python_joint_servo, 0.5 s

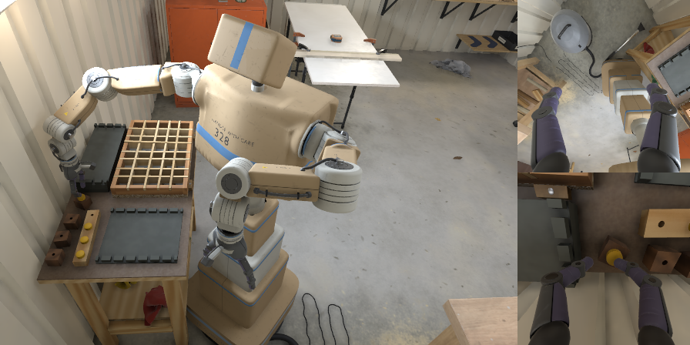R joints 83 57 -121 61 -55 13 59, 372 -557 73, 0 0 -100, 77 64 0, 31, tips 0 -24 146, 0 23 146. L joints 119 24 -107 96 -83 25 -110, 403 211 336, 0 0 -100, 0 -100 0, 126, tips 0 75 146, 0 -74 147. Torso joints 627. Base. Camera 779 495 1137, -62 -37 -69, -58 81 8
right.servo_j([1.445, 0.999, -2.108, 1.061, -0.954, 0.234, 1.035])
right.gripper.move(0.031)
right.move_thumb(0.000, -0.024, 0.146)
right.move_index(0.000, 0.023, 0.146)
left.servo_j([2.073, 0.419, -1.863, 1.674, -1.445, 0.441, -1.926])
left.gripper.move(0.126)
left.move_thumb(0.000, 0.075, 0.146)
left.move_index(0.000, -0.074, 0.147)
torso.move(0.627)
base.move(0.000, 0.000, 0.000)

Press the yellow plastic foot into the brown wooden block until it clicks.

right.servo_j([1.371, 0.966, -2.107, 0.983, -0.898, 0.266, 1.020])
right.gripper.move(0.033)
right.move_thumb(0.000, -0.023, 0.145)
right.move_index(0.000, 0.024, 0.147)
left.servo_j([2.073, 0.412, -1.866, 1.663, -1.446, 0.444, -1.931])
